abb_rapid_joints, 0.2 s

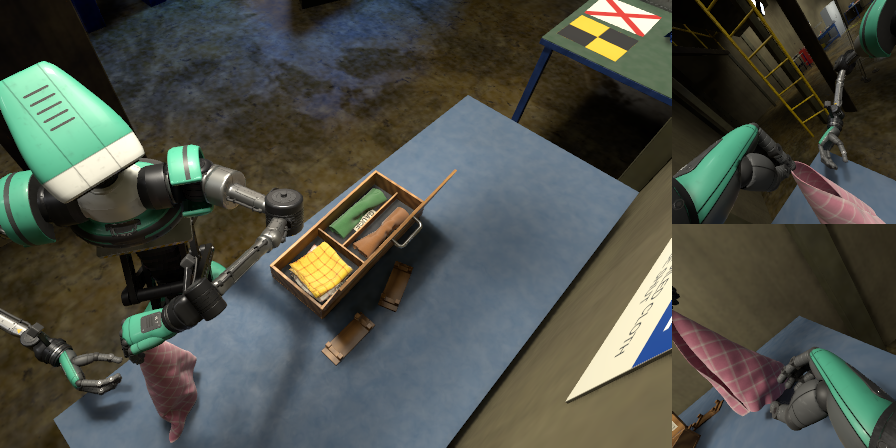R joints 27 69 -50 126 -33 -1 171, 440 -66 939, 4 97 -24, 100 -4 1, 27, tips 15 26 125, 21 68 125, 4 68 125, -13 68 121, -28 71 110. L joints 111 50 -81 90 139 -69 -46, 490 78 1178, 1 -34 -94, -4 94 -34, 0, tips 13 -47 123, 23 -47 125, 4 -46 125, -12 -47 122, -27 -49 109. Torso joints 238. Base. Camera 884 379 2069, -55 15 -82, 24 97 2
T_ROB_R: MoveAbsJ [26.8,69.4,-49.7,125.6,-33.1,-1.0,171.3], vmax, fine, tool0;
T_ROB_R: g_MoveTo 26.8;
T_ROB_R: Set_thumb [15.1,25.7,124.6];
T_ROB_R: Set_index [20.9,67.6,125.2];
T_ROB_R: Set_middle [3.8,67.5,125.1];
T_ROB_R: Set_ring [-12.7,68.5,121.4];
T_ROB_R: Set_little [-27.8,70.7,109.6];
T_ROB_L: MoveAbsJ [111.4,50.0,-80.7,89.5,139.4,-68.7,-46.3], vmax, fine, tool0;
T_ROB_L: g_MoveTo 0.0;
T_ROB_L: Set_thumb [13.4,-46.8,122.6];
T_ROB_L: Set_index [22.9,-47.3,124.7];
T_ROB_L: Set_middle [3.7,-46.3,125.2];
T_ROB_L: Set_ring [-12.2,-47.4,121.9];
T_ROB_L: Set_little [-27.3,-49.4,109.4];
Set_torso [237.9];
Set_base [0.0,0.0,0.0];

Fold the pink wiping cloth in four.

T_ROB_R: MoveAbsJ [28.7,68.7,-52.8,126.4,-32.8,-4.1,170.5], vmax, fine, tool0;
T_ROB_R: Set_thumb [15.4,25.8,124.6];
T_ROB_R: Set_index [20.9,67.7,125.1];
T_ROB_R: Set_middle [3.7,68.3,125.1];
T_ROB_R: Set_ring [-12.7,68.4,121.4];
T_ROB_R: Set_little [-27.7,71.0,109.6];
T_ROB_L: Set_thumb [17.3,-61.3,116.2];
T_ROB_L: Set_index [20.1,-36.6,120.5];
T_ROB_L: Set_middle [4.5,-40.8,123.0];
T_ROB_L: Set_ring [-12.2,-48.1,121.9];
